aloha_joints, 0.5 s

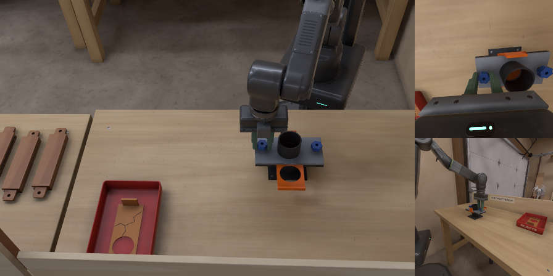R joints -6 32 83 0 66 -16, 554 -10 87, 0 0 -100, -39 92 0, 25. Torso joints 331. Base. Camera 1215 213 972, -55 -31 -78, -43 90 -6
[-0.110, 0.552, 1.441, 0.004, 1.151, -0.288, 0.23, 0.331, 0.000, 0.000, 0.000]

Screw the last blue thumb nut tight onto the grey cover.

[-0.109, 0.556, 1.438, 0.005, 1.147, 0.878, 0.00, 0.331, 0.000, 0.000, 0.000]
